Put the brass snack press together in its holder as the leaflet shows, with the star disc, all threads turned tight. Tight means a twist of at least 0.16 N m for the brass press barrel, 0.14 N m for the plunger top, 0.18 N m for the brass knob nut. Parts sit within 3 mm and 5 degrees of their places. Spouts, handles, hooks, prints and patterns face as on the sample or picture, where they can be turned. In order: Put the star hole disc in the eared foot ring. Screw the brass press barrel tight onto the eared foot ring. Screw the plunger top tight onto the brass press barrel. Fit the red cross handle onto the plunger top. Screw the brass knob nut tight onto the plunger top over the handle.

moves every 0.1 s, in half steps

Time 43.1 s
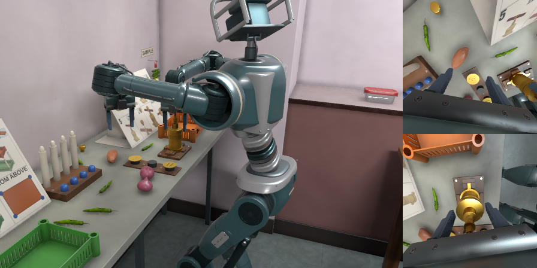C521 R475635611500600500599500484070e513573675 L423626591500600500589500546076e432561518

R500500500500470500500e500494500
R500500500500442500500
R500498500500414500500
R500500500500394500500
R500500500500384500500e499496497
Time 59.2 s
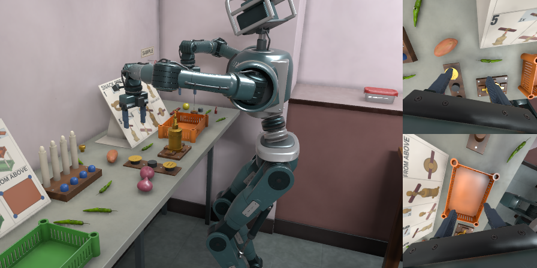C521 R485615680500600500595500530058e523567743 L434626600500600500562500578076e473562537

R479500584500430500500 L451502457500472500500
R477502589500410500493 L453504458500474500500
R477506596500402500500 L464502468500480500500
R477508600500402500493e548508519 L478502479
R475510608502402501500e545504516 L489500490499496502500
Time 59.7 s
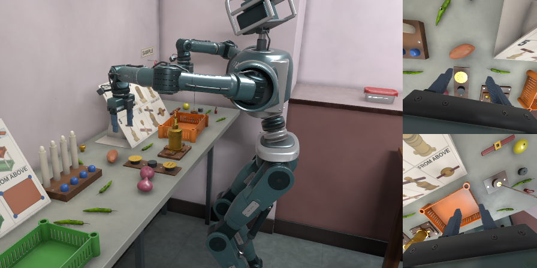C521 R479616706500600499543500590040e537571750 L424627591500600500548499588076e474564535

R473516611502404501500 Le499494502
R470522615500406500500 L498500499
R470528616500404500500
R471540613499402502500 L500502500
R470552602501402503500
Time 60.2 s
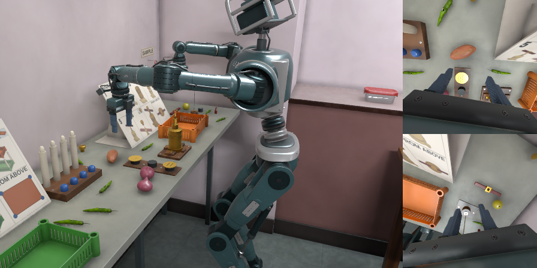C521 R471624736500600499459501591040e545573752 L424627591500600500547500588076e474563535

R474568586501402503500
R479584567502398501500
R484592545502410501500
R489592524501432503500
R494578511499460502500
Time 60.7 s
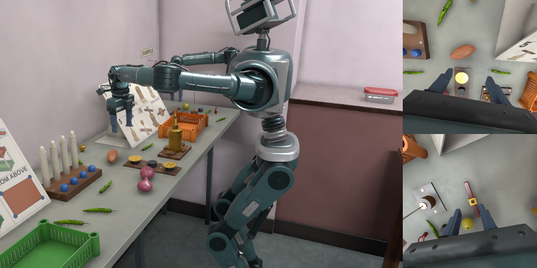C521 R468646750500600500408500538040e542579752 L424627591500600500547500588076e474563535

R497556503500482500500
R498532499
hold
hold
hold
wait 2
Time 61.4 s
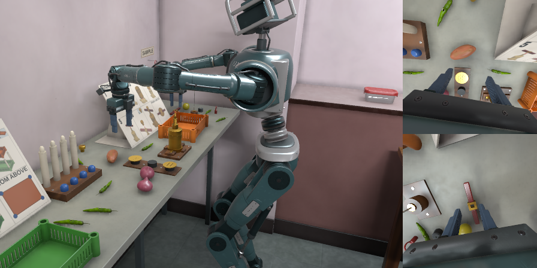C521 R468652750501600500406501534040e541582751 L424627591500600500547500588076e474563535

R497512503500498500500e496496499
R495526507499496502500
R495534507500496500500
R496534505500496500500
R497526501
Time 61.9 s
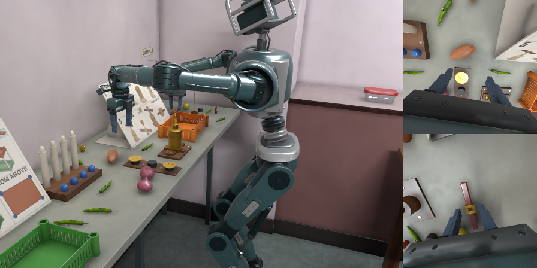C521 R467658751500600500405500531040e539583750 L424627591500600500547500588076e474563535

R499516502
R502508501
R500502500
hold
R500500500500500500471
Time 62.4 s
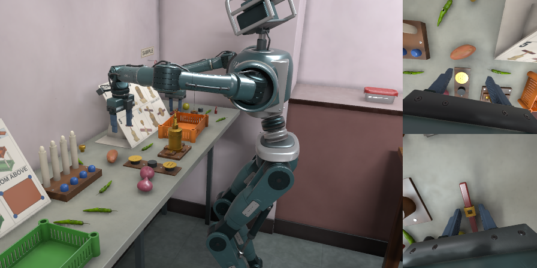C521 R467660751500600500405500531040e539584750 L424627591500600500547500588076e474563535

R500500500
hold
hold
hold
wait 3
R500484500
